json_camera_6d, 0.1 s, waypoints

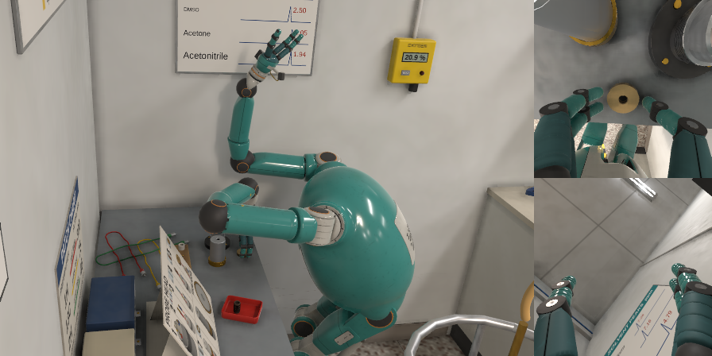R 67 -465 1773, 59 -67 -45, 47 -17 86, 126, tips 0 -75 146, 12 74 147, -12 74 147. L -82 247 1910, -8 91 40, -21 -41 89, 53, tips 0 35 145, 12 -34 146, -12 -35 146. Base. Camera 1872, 8 -91 -42
{"right": {"position": [0.067, -0.465, 1.773], "rotation": [0.658, 0.722, -0.214, 0.471, -0.174, 0.865], "gripper": 0.126, "thumb": [0.000, -0.075, 0.146], "index": [0.012, 0.074, 0.147], "middle": [-0.012, 0.074, 0.147]}, "left": {"position": [-0.082, 0.247, 1.910], "rotation": [-0.974, 0.017, -0.226, -0.213, -0.410, 0.887], "gripper": 0.053, "thumb": [0.000, 0.035, 0.145], "index": [0.012, -0.034, 0.146], "middle": [-0.012, -0.035, 0.146]}, "base": [0.000, 0.000, 0.000]}

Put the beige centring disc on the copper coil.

{"right": {"position": [0.067, -0.465, 1.774], "rotation": [0.647, 0.730, -0.218, 0.481, -0.170, 0.860], "gripper": 0.126, "thumb": [0.000, -0.075, 0.146], "index": [0.012, 0.074, 0.147], "middle": [-0.012, 0.074, 0.147]}, "left": {"position": [-0.083, 0.253, 1.913], "rotation": [-0.974, 0.016, -0.226, -0.212, -0.411, 0.887], "gripper": 0.053, "thumb": [0.000, 0.036, 0.146], "index": [0.012, -0.035, 0.147], "middle": [-0.012, -0.034, 0.146]}, "base": [0.000, 0.000, 0.000]}
